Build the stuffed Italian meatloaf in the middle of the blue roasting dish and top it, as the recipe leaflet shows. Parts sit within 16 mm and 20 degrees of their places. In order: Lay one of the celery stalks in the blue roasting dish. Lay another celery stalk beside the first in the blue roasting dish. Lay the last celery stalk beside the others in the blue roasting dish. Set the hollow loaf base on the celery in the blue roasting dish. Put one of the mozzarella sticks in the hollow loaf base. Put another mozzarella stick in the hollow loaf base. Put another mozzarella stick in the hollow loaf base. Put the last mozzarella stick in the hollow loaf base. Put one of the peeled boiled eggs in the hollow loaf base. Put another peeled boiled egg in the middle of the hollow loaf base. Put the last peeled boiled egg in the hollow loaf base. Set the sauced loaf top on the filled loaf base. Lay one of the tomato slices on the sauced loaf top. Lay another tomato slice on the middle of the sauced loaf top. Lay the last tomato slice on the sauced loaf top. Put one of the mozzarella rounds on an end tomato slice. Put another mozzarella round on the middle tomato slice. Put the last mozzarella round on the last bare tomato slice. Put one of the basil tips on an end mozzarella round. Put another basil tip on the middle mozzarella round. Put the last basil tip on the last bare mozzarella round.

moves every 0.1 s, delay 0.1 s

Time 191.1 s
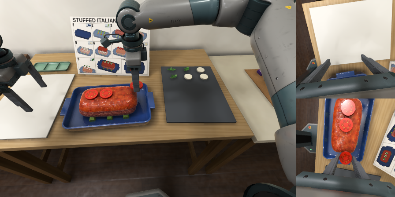C550 R489609360501600500492500600051e573533351 L384619352500600500493500600128e348542275 E491549

R465517488
R482516493
R494510497
hold
hold
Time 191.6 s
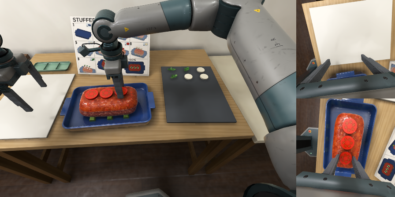C550 R475614356501600500492500600051e559536352 L384619352500600500493500600128e349542275 E491549

hold
hold
R501499499500500500513
hold
hold
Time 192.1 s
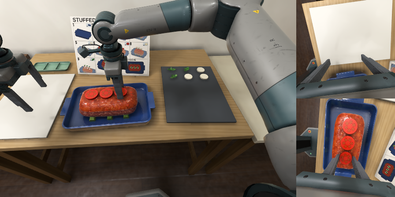C550 R475614356500600500492500600063e559536352 L384619352500600500493500600128e348542275 E491549

hold
R501495499
R501489499
R508482503500501501500
R521479511500503501500
R537482520500506500494
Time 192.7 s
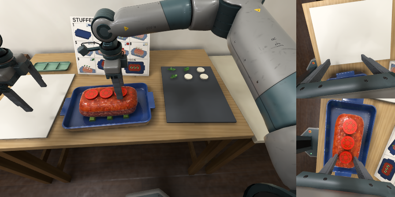C550 R475612356500600500492500600064e559535352 L384619352500600500493500600128e348542275 E491549

R550491529500510500500
R558500533500514500500
R562508535500516500500
R562511535500516500500e550507494
R562512535500516500500
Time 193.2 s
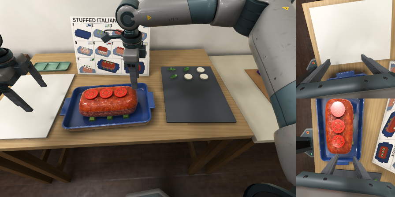C550 R492609367500600500506500600058e576534351 L384618352500600500493500600128e348542275 E491549

R562512536500516500500
R562513536500516499500
R562514536500516499500
R562514535501516499500
R563514535501516500500
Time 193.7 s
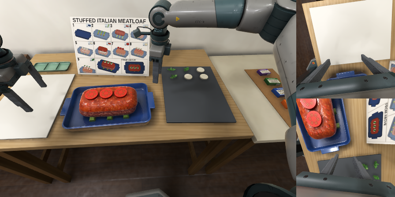C550 R516615381500600500528500596058e594538348 L384619352500600500493500600128e348543275 E491549

R563513535501516500500
R562513536500516500500e528510489
R562514535500516500500e523511491
R561517535500516500500e518511493
R560520534501516499500
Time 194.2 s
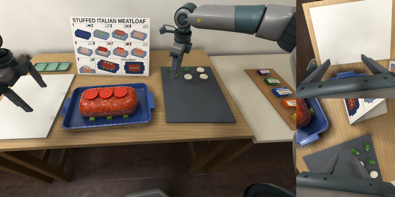C550 R540620396500600499548501588058e607543343 L384619352500600500493500600128e348543275 E491549

R553523530501515499500
R540525523501512499500
R526522514501508500500
R513514507
hold
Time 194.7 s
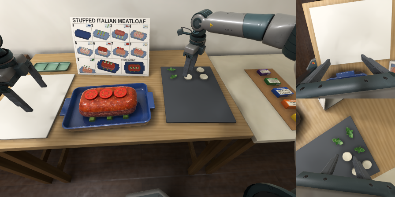C550 R559629407500600499564501577058e612548341 L384619352500600500493500600128e348543275 E491549

hold
hold
hold
R501506498
R501513497
R501517497
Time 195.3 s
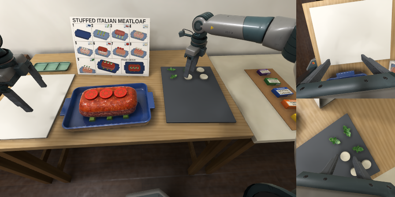C550 R561632408500600500565500576058e613549341 L384619352500600500493500600128e348543275 E491549

R501515498
R501510498
hold
R500501499
R500500499500500500494
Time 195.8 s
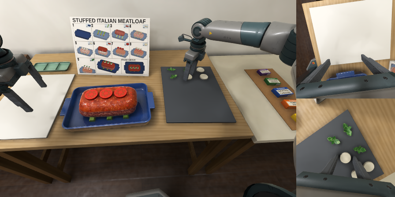C550 R561637407500600500565500576058e613552341 L384619352500600500493500600128e348543275 E491549

hold
hold
hold
R501499499500500500493
hold
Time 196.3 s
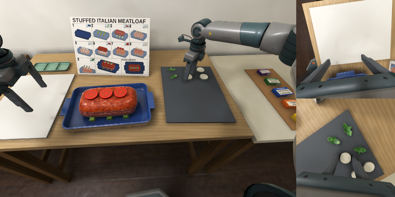C550 R561637407500600500565500576052e613552341 L384619352500600500493500600128e348543275 E491549

R501499499500500500495
hold
R500496499
R500483499
R500471499
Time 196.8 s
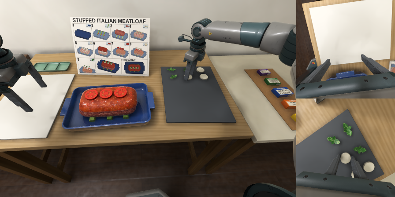C550 R561637407500600500565500576043e613552341 L384619352500600500493500600128e348543275 E491549

R500471499501500500490
R500481498500500500490
hold
hold
R501499499500500500503
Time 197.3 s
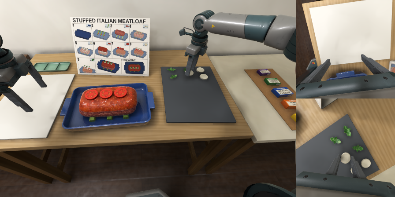C550 R561629407500600500565500576039e613549341 L384619352500600500493500600128e348543275 E491549

hold
hold
hold
hold
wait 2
R500499499500500500523
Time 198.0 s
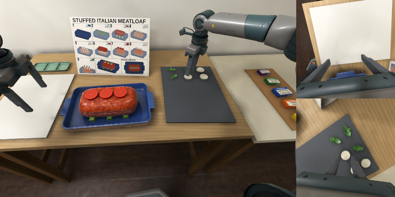C550 R561629407500600500565500576042e614549341 L384619352500600500493500600128e348543275 E491549

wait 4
R501499499
hold
hold
R501503499500500500493
R501508499
R501514499
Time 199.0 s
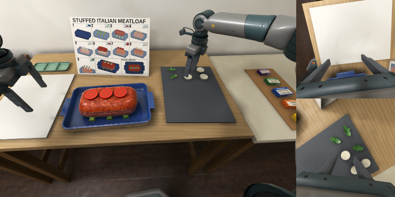C550 R561629407500600500565500576058e613549341 L384619352500600500493500600128e348543275 E491549

R500518499
R500518499
R500515499
R500510499
hold
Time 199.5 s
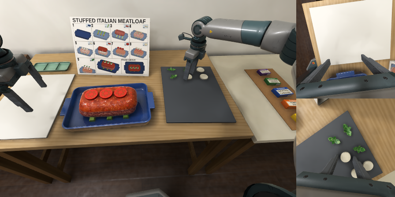C550 R561636407500600500565500576058e613552341 L384619352500600500493500600128e348543275 E491549

hold
R501499499500500500494
R501499499
hold
hold
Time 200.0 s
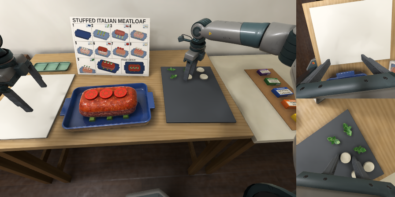C550 R561637407500600500565500576052e613553341 L384619352500600500493500600128e348543275 E491549

R500499499500500500494
hold
R500499499500500500496
hold
R501497499
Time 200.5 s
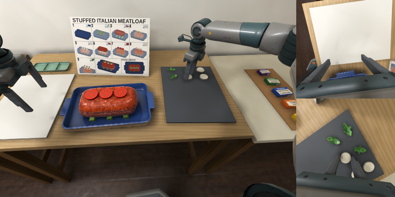C550 R561637407500600500565500576044e613553341 L384619352500600500493500600128e348543275 E491549

R501484499
R501471499
R501471499
hold
hold
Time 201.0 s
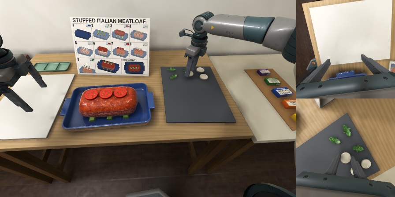C550 R561630408500600500565500576043e613550341 L384619352500600500493500600128e348543275 E491549

R500497499
hold
hold
hold
R493489495
R483481491
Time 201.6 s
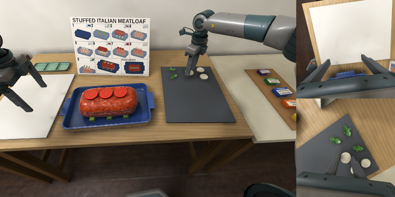C550 R561629407500600500565500576043e613549341 L384619352500600500493500600128e348543275 E491549

R466475483
R452475476
R441479471e476486510
R436482469e469486513
R434486468
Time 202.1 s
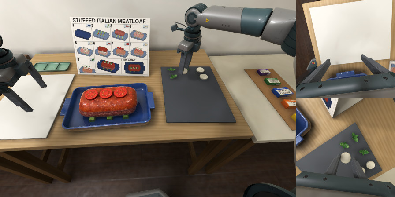C550 R548621401500600500565500576043e609545343 L384619352500600500493500600128e348543275 E491549

R434487468
R434488468500500501500
R434488468
R434488468
R434488467e452489511
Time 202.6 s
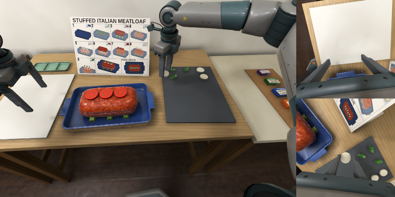C550 R521616389500600500565500576043e596540348 L384619352500600500493500600128e348543275 E491549

R434488467e448489510
R434488467
R434488467
R434488468
R434488468
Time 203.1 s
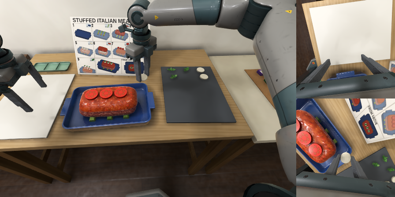C550 R495612377500600500565500576043e576536351 L384619352500600500493500600128e348543275 E491549

R434488468
R435488468
R435489468
R435490467
R435494468
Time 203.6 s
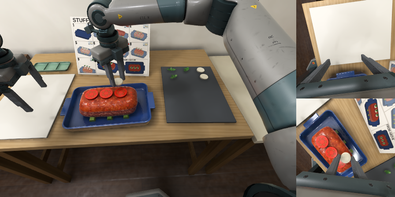C550 R469608365500600500565500576043e552533351 L384619352500600500493500600128e348542275 E491549

R440503470
R449512474
R466516482
R483515490
R495510496
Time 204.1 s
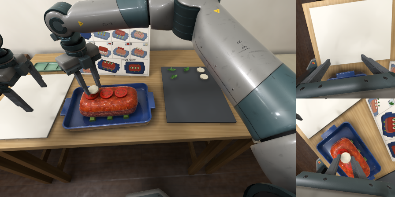C550 R446609354500600500565500576043e531535347 L384619352500600500493500600128e349542275 E491549

R500505498
hold
hold
hold
R501499499500500500512
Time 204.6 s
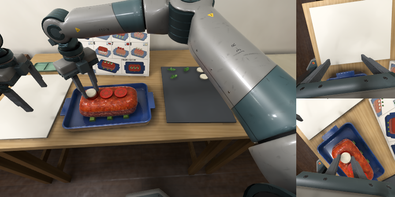C550 R444612353500600500565500576043e529536347 L384619352500600500493500600128e349542275 E491549

hold
hold
hold
R501495499
R501489499
R509482502
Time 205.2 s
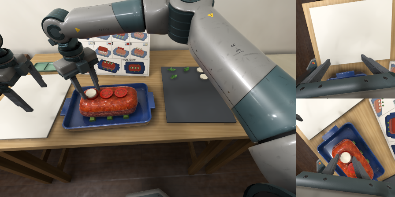C550 R444612353500600500565500576055e529536347 L384619352500600500493500600128e349542275 E491549

R523477508
R540480514500500500504
R555487521e550490510
R564497524
R568504525
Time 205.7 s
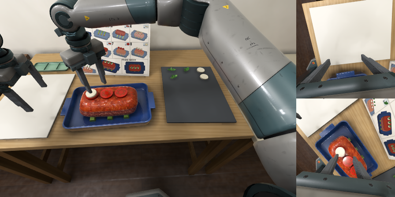C550 R454605357500600500565500576059e539532349 L384619352500600500493500600128e349542276 E491549

R569508525
R569510525
R570510525
R570510525
R570510526
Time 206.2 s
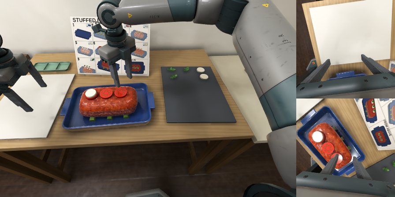C550 R480608367500600500565500576059e564533352 L384619352500600500493500600128e348542275 E491549

R569510526
R569510526
R569510526e552508490
R569510525
R569510525
